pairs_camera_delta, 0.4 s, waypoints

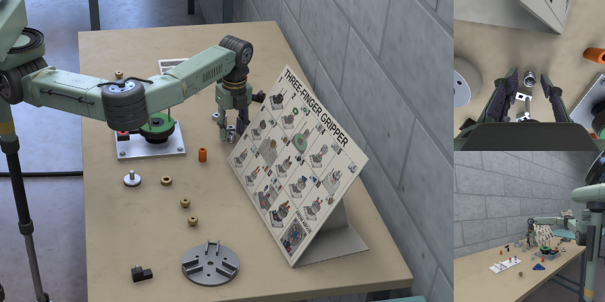R 15 -51 1983, -3 81 58, -89 24 -38, 44. Base. Camera 1139, 3 -81 -58

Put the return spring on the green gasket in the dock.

position x=+0 y=+0 z=+0 grip=-29 | base forward=+0 left=+0 turn_left=+0.0
